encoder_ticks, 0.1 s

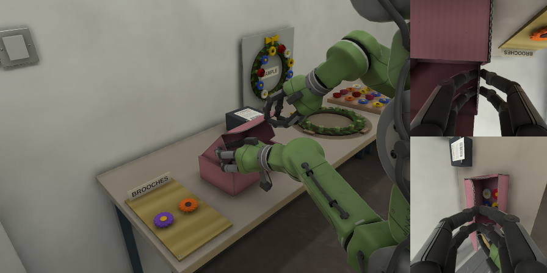R joints -46 -49 62 105 118 101 8, 422 -31 202, 71 0 -70, -70 1 -71, 0, tips 18 -5 147, 18 7 146, -18 3 146, -18 -10 147. L joints -32 -27 8 112 114 44 139, 498 89 111, 95 1 -32, -1 100 -2, 0, tips 19 8 146, 18 -7 146, -18 -7 146, -18 7 146. Torso joints 714. Base. Camera -17 548 516, 71 -55 -45, -64 -76 -8
1528,1495,2751,3244,3389,3199,2143,0,18,-5,147,18,7,146,-18,3,146,-18,-10,147,1688,1745,2134,3322,3342,2553,3629,0,19,8,146,18,-7,146,-18,-7,146,-18,7,146,714,0,0,2048

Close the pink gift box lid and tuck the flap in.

1519,1496,2714,3246,3396,3161,2185,0,18,3,142,18,-3,141,-18,-6,141,-18,3,141,1687,1745,2135,3324,3344,2554,3627,0,19,4,145,18,-3,145,-18,-2,144,-18,1,144,714,0,0,2048
